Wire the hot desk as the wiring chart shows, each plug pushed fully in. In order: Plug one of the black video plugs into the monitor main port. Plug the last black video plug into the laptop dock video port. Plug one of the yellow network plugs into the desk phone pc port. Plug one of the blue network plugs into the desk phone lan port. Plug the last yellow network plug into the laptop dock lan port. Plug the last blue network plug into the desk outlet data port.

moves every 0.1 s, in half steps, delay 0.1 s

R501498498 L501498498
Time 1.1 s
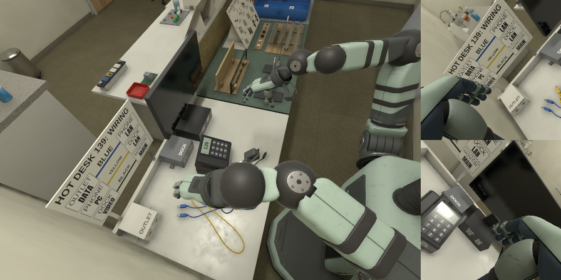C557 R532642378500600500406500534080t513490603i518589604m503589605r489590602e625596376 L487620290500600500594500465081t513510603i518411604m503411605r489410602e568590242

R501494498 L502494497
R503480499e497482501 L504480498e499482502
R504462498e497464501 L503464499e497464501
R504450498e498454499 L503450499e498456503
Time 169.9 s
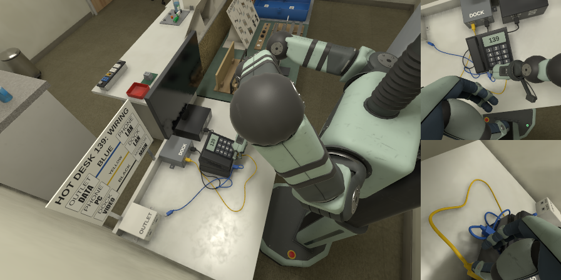C557 R520720369505600497446500416027t513526605i517557606m500574607r492528556e553610412 L531638367566569528567428519025t513474604i518436605m503436605r492472556e517554294

R515462524497536501500e529474536
R515462527497536501500 Le492504502
R514462529497536501500
R513464531497536501500
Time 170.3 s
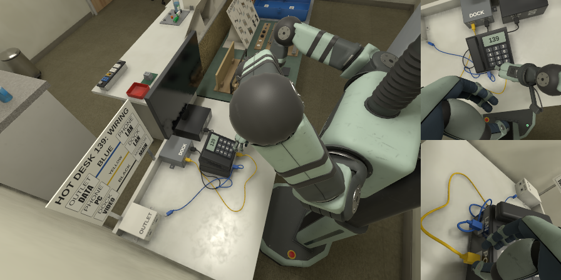C557 R523711374503600494426498433028t513526605i517557606m498575607r492528556e559603420 L531638367566569528567428519025t513474604i518436605m503436605r492472556e517554294

R515464532498536499500
R516466533498536499500
R515468534497536501500
R516470537499534502500
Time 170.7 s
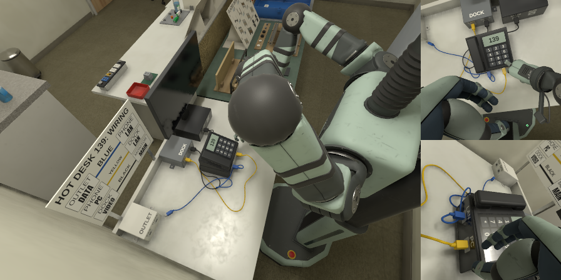C557 R526704381501600491410497456028t513526605i517557606m497575607r492528556e566596425 L531638367566569528567428519025t513474604i518436605m503436605r492472556e516554294

R516470540499536502500
R515470542497536501500
R515474542497534501500
R519476544499534502500
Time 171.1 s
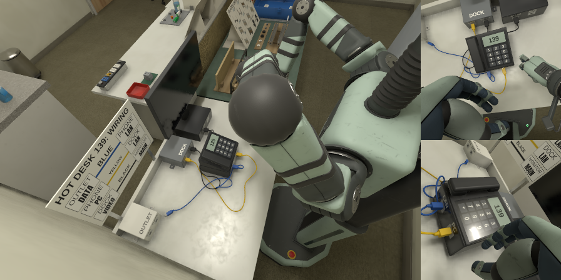C557 R528698391498599490402496481028t513526605i517557606m497575607r492528556e573591430 L531638368566569528567428519025t513474604i518436605m503436605r492472556e516554294

R517478546499536502500
R517480550499536502500
R517482550499536502500
R519484551499536502500
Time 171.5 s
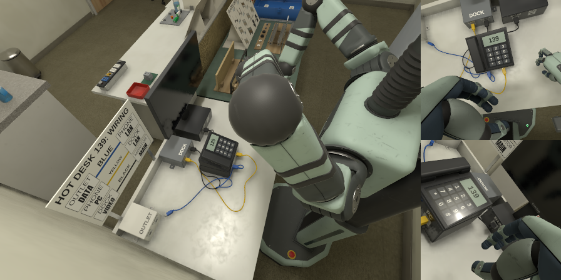C557 R532693401494599490400495508028t513526605i517557606m497575607r492528556e581586433 L531638368566569528567428519025t513474604i518436605m503436605r492472556e516554294

R519488554499536502500
R516492547499532502500
R514494536499524502500
R510496521500516500500
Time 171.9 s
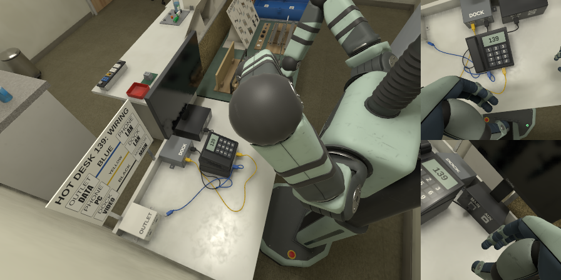C557 R535691412491599490406494532028t513526605i517557606m497575607r492528556e587583435 L531638368566569528567428519025t513474604i518436605m503436605r492472556e516554294

R504498508
R500498500
hold
hold
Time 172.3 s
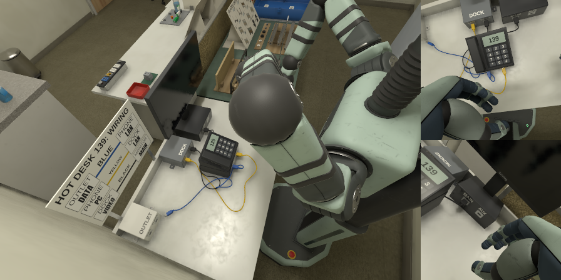C557 R535691415490599490407494537028t513526605i517557606m497575607r492528556e588583435 L531638368566569528567428519025t513474604i518436605m503436605r492472556e516554294

hold
hold
R501498496
hold
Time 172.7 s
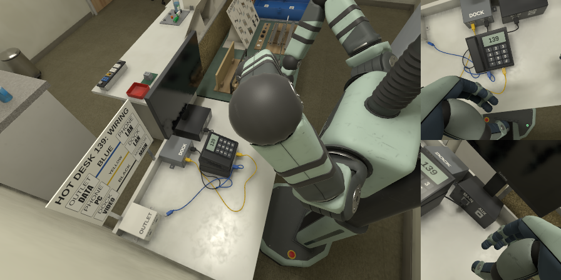C557 R535691415490599491407494537028t513526605i517557606m497575607r492528556e587583435 L531638368566569528567428519025t513474604i518436605m503436605r492472556e516554294

hold
hold
B500500502
B500500507
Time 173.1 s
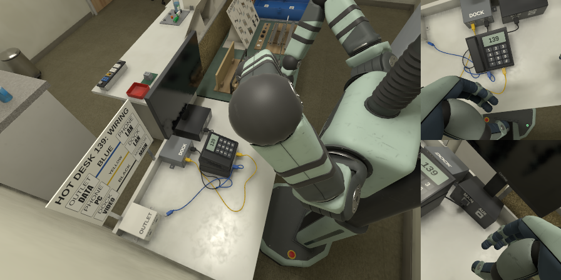C557 R535691414490599491407494537028t513526605i517557606m497575607r492528556e587582435 L531638368566569528567428519025t513474604i518436605m503436605r492472556e516554294

B501500515
B501501523
B502501532
B502501539
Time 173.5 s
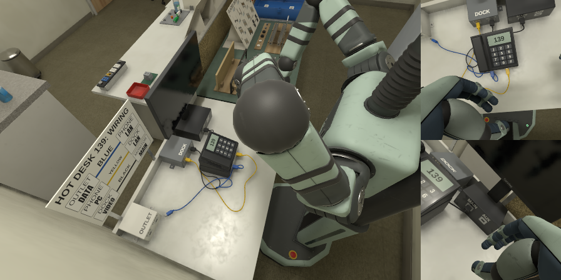C557 R530691411491599490405494532028t513526605i517557606m497575607r492528556e582582434 L529638364565569532566428522025t513474604i518436605m503436605r492472556e517554291

B502501546
B502502552
B503502559
B503502564
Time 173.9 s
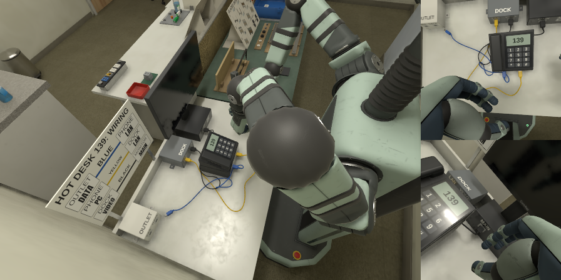C557 R517691400492599489402494518028t513526605i517557606m497575607r492528556e566582430 L522638353559569541562428532025t513474604i518436605m503436605r492472556e521554280

B503501569
B503502573
B504502578
B504502580
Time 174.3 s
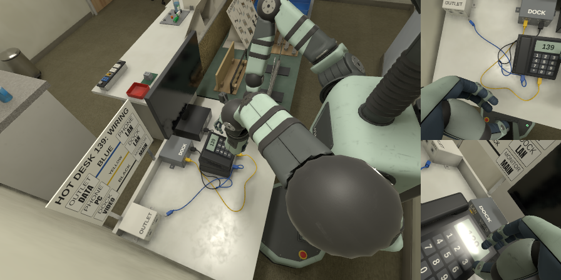C557 R501691380495599487400494497028t513526605i517557606m497575607r492528556e543582421 L516638336549569552554428544025t513474604i518436605m503436605r492472556e530554264

B504502582
B504503583
B504503584
B503502583
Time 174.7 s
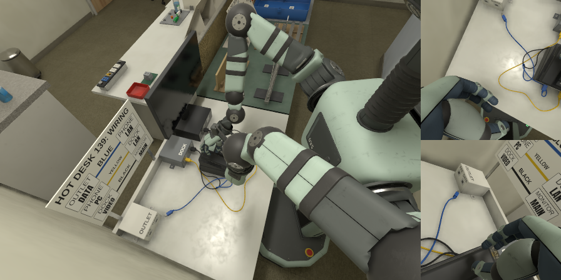C557 R487691353498599487404495472028t513526605i517557606m497575607r492528556e519582404 L513638314535569563541428556025t513474604i518436605m503436605r492472556e544554249

B503502581
B504502580
B504502578
B503502575
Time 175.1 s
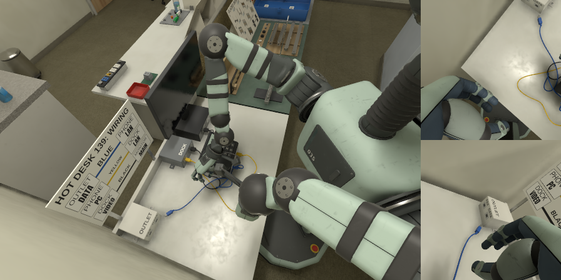C557 R481691325501599487414494450028t513526605i517557606m497575607r492528556e499582381 L516638293519569570527428564025t513474604i518436605m503436605r492472556e561554237

B503502570
B503502564
B503502560
B503502554
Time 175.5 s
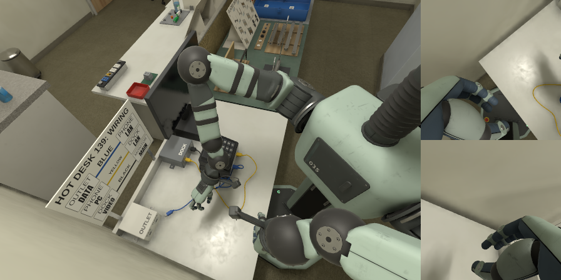C557 R482691300504599487426495433028t513526605i517557606m497575607r492528556e487582358 L522638276504569572513428568025t513474604i518436605m503436605r492472556e579554230

B502501547
B502501539
B501501532
B501501524
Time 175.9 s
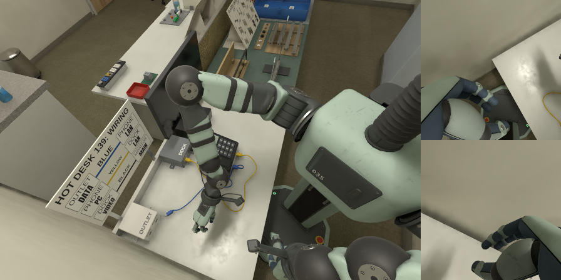C557 R484691284506599488436494424028t513526605i517557606m497575607r492528556e482582341 L528638265494569572503428570025t513474604i518436605m503436605r492472556e591554228

B501500516
B501500509
hold
hold
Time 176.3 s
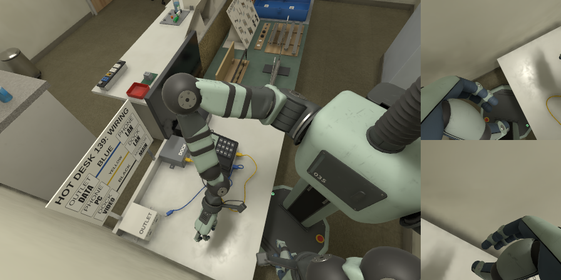C557 R486691279506599488439494421028t513526605i517557606m497575607r492528556e481582335 L530638262491569571500428570025t513474604i518436605m503436605r492472556e596554227

hold
hold
hold
R499498502500502500500
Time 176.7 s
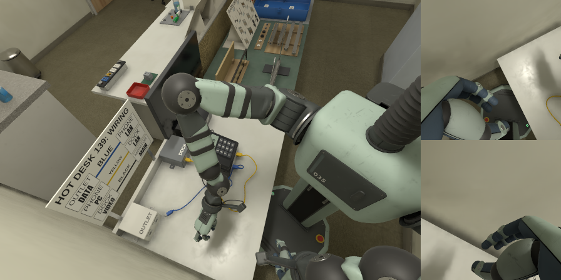C557 R486691279506599488439494421028t513526605i517557606m497575607r492528556e481582334 L530638262491569571500428570025t513474604i518436605m503436605r492472556e596554227

R489498509500510500500
R474498516500518500500
R462498525497528501500
R452500532497534501500
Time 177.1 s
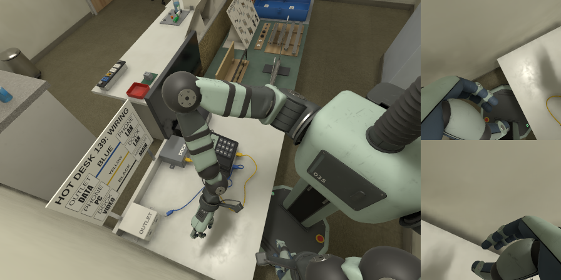C557 R482691281505599487432494427028t513526605i517557606m497575607r492528556e481582335 L530638262491569571500428570025t513474604i518436605m503436605r492472556e596554227

R448504535497538501500
R448506535497538501500
R449510533497538501500
R450512531497538501500
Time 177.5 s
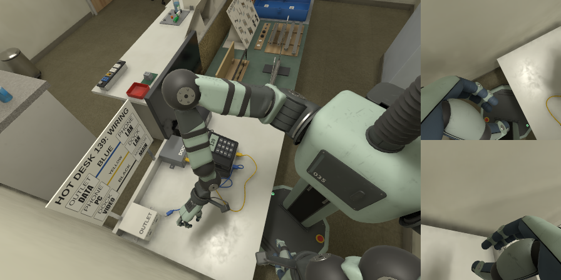C557 R470692288502599484414493449028t513526605i517557606m497575607r492528556e480582337 L530638262491569571500428570025t513474604i518436605m503436605r492472556e596554227

R451516530499538502500
R453518531499538502500
R454520529499538502500
R457524529499538502500
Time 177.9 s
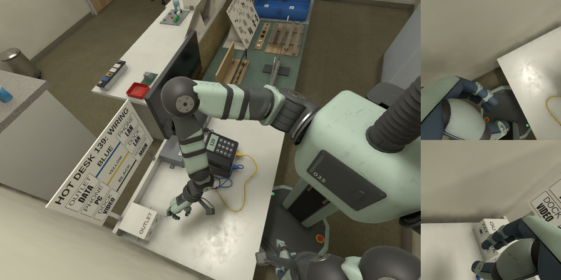C557 R460695294497598483404492472028t513526605i517557606m497575607r492528556e479585335 L530638262491569571500428570025t513474604i518436605m503436605r492472556e596554227

R459526525499538502500
R463528523499538502500
R465528523498538503500
R467530521498538503500
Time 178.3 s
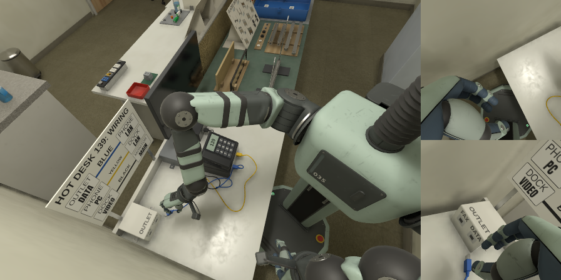C557 R449702300491598484400492503028t513526605i517557606m497575607r492528556e478591330 L529638262491569571500428570025t513474604i518436605m503436605r492472556e596554227

R470532519499538502500
R474534516499538502500
R478532514499536504500
R481532514499538504500
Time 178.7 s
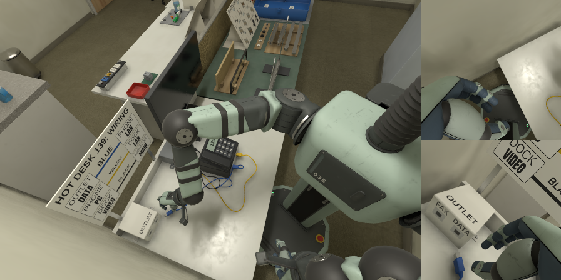C557 R442710303486598486406491531028t513526605i517557606m497575607r492528556e476601325 L530638262491569571500428570025t513474604i518436605m503436605r492472556e596554228

R484532509499538502500
R487532508499538502500
R491528506501536503500
R495528504501536503500
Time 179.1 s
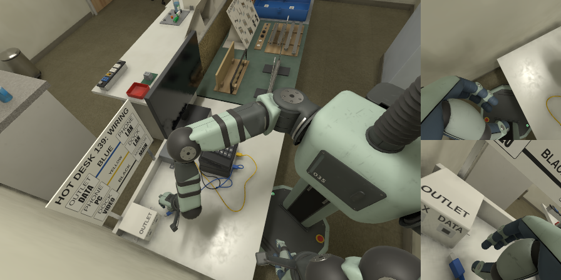C557 R438717306481598490418490557028t513526605i517557606m497575607r492528556e477611319 L530638262491569571500428570025t513474604i518436605m503436605r492472556e596554227

R499526502499538504500
R503522499499536504500
R505516496501530503500
R504510498500520500500
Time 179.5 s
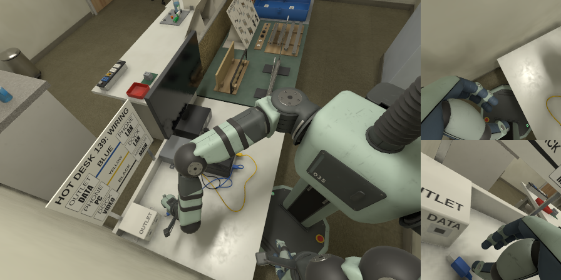C557 R438723306477597496436488576028t513526605i517557606m497575607r492528556e480622313 L530638262491569571500428570025t513474604i518436605m503436605r492472556e596554228

R503504499500510500500
hold
hold
hold
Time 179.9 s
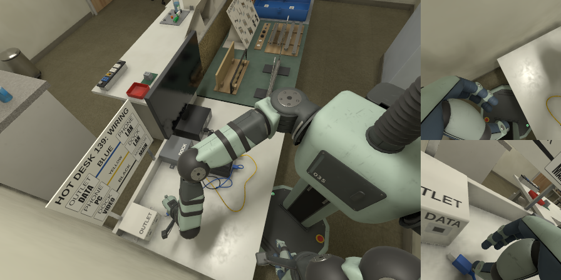C557 R438724306476597498442488580028t513526605i517557606m497575607r492528556e481625311 L530638262491569571500428570025t513474604i518436605m503436605r492472556e596554228

R499512497499502502500
R496528495499506502500
R497538498500506500500
R497540498500504500500
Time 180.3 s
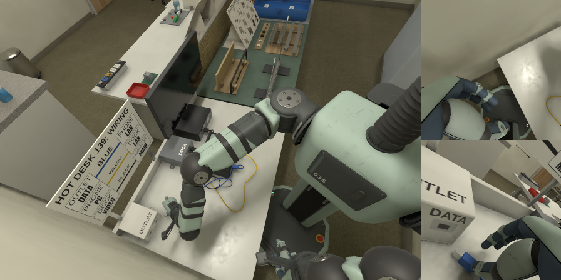C557 R437728305476597498444488582028t513526605i517557606m497575607r492528556e482628310 L530638262491569571500428570025t513474604i518436605m503436605r492472556e596554227

R500532500
R503522499
R502510501
hold
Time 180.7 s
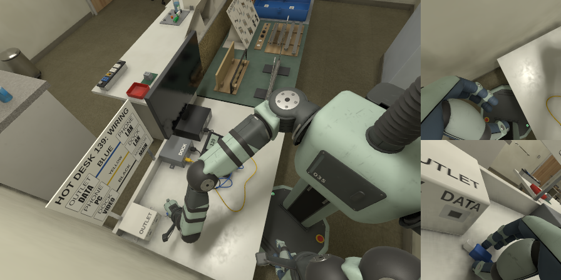C557 R437735305476597498445488583028t513526605i517557606m497575607r492528556e486636308 L530638262491569571500428570025t513474604i518436605m503436605r492472556e596554227

R502498501
hold
Rt500507500i501495499m503500499
Rt502515497i501487497m505487500
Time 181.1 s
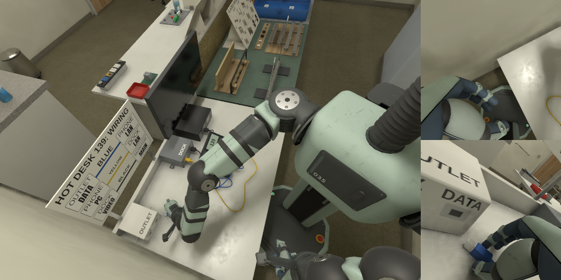C557 R437735305476597498445488583027t513526605i517557606m498575607r492528556e486637308 L530638262491569571501428570025t513474604i518436605m503436605r492472556e596554227

Ri500487497m504489501
Rt502515494i500487496m502490501
Rt503522490i499486495m501489500
Rt504522490i499486495m501489499
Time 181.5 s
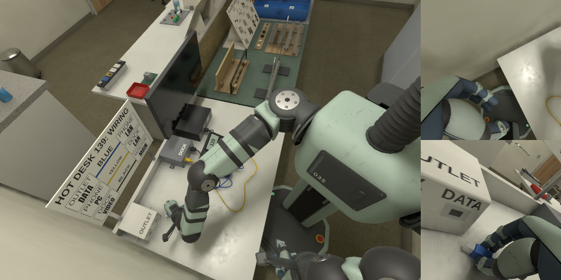C557 R437735305476597498445488583012t512533604i519553606m502563607r492528556e486637308 L530638262491569571500428570025t513474604i518436605m503436605r492472556e596554227

Rt506520491i498485494m501488498
Rt508518492m501488497
Rt509518492m501488497
hold
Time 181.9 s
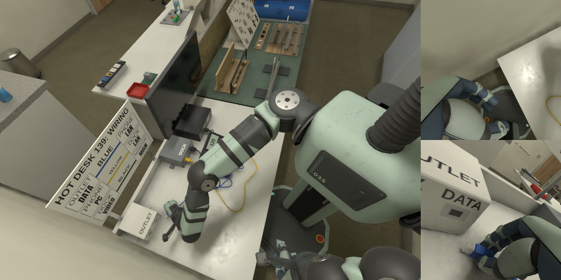C557 R437735305476597498445488583008t513534604i519553606m503556607r492528556e486637308 L530638262491569571500428570025t513474604i518436605m503436605r492472556e596554227

hold
hold
hold
hold
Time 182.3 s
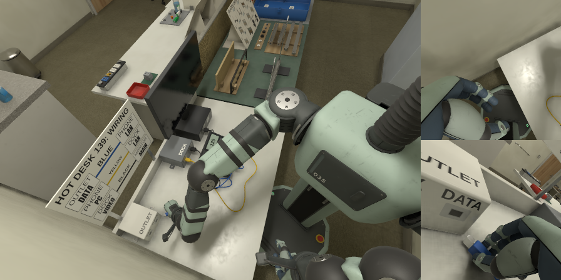C557 R437735305476597498445488583007t519533604i519553606m503552607r492528556e486637308 L530638262491569571500428570025t513474604i518436605m503436605r492472556e596554227

hold
R504494501493504500500
R507488500484510499500
R508484498477514499500
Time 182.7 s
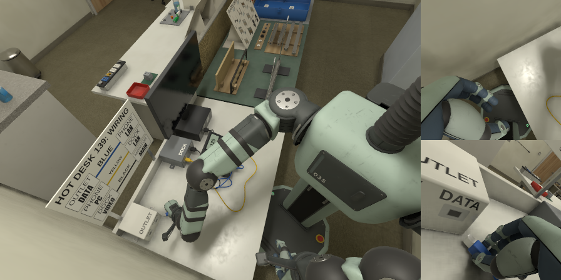C557 R437734304476597495447491584007t519533604i519553606m503551607r492528556e485636309 L530638262491569571500428570025t513474604i518436605m503436605r492472556e596554227

R508484498471516500500
R510484500468518500500
R509484497468518500500
R509484497468518500500
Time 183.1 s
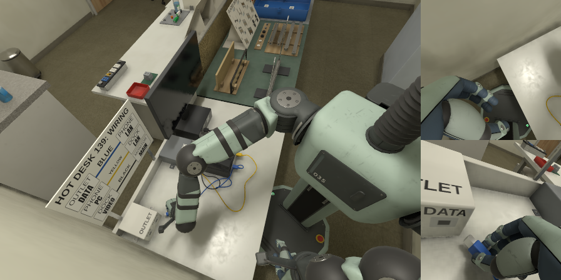C557 R439731303475594478458510590007t519533604i519553606m503551607r492528556e479628317 L530638262491569571500428570025t513474604i518436605m503436605r492472556e596554227

R509486497468518500500
R509488497468520500500
R509488497468520500500
R511488495470518501500
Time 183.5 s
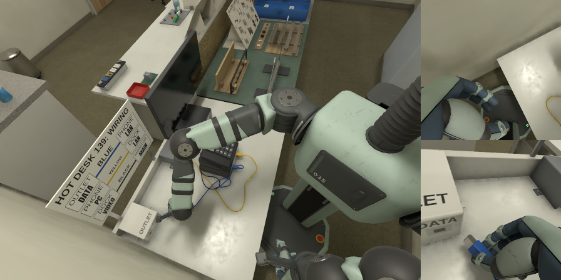C557 R440728302470587460471531590007t519533604i519553606m503551607r492528556e475623327 L530638262491569571500428570025t513474604i518436605m503436605r492472556e596554227

R511490495470518501500
R508492496468518500500
R508494496468516500500
R508496496469516503500
